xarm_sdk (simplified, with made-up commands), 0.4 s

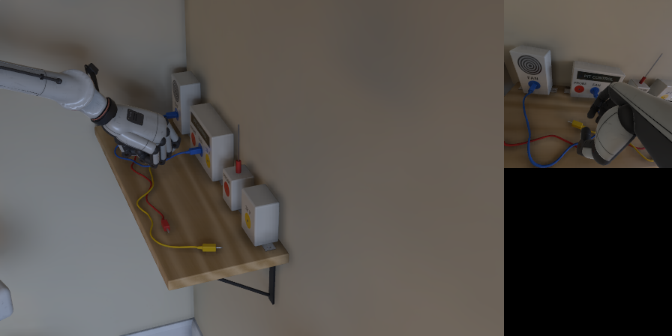R 592 -65 28, 26 26 -93, 75 -66 2, 12, tips 24 43 155, 25 90 157, 9 62 105, -14 57 94, -30 55 85. Base. Camera -364 -1525 1050, 56 64 -52, 76 -65 1
arm.set_servo_cartesian([591.8, -65.0, 27.7, 178.8, -21.6, 48.8])
arm.set_gripper_position(72)
arm.move_thumb(24.5, 43.1, 155.1)
arm.move_index(24.6, 90.2, 156.6)
arm.move_middle(8.9, 61.5, 105.3)
arm.move_ring(-14.2, 56.8, 94.0)
arm.move_little(-30.1, 55.5, 84.5)
base.move(0.0, 0.0, 0.0)

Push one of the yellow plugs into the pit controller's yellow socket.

arm.set_servo_cartesian([609.6, -52.7, 8.9, 178.0, -22.1, 56.5])
arm.set_gripper_position(71)
arm.move_thumb(23.8, 43.2, 154.9)
arm.move_index(24.2, 90.0, 156.7)
arm.move_middle(8.7, 62.2, 105.4)
arm.move_ring(-14.2, 56.8, 94.1)
arm.move_little(-30.4, 55.7, 84.7)
base.move(0.2, -0.1, 0.0)
